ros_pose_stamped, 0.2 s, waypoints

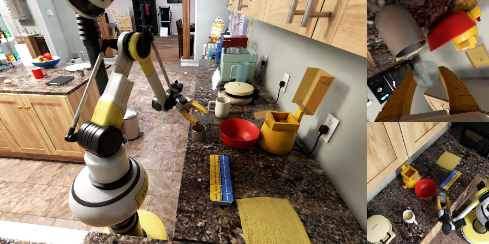R 404 275 143, 70 -70 -11, 69 64 32, 55. Camera 400 -488 627, -10 83 -55, 99 11 -1
pose: {position: {x: 0.4044, y: 0.2747, z: 0.1427}, orientation: {x: 0.394, y: 0.631, z: -0.150, w: 0.651}}
gripper: {position: 0.0546}

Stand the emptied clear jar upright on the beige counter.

pose: {position: {x: 0.4082, y: 0.2852, z: 0.1477}, orientation: {x: 0.441, y: 0.658, z: -0.120, w: 0.599}}
gripper: {position: 0.0454}
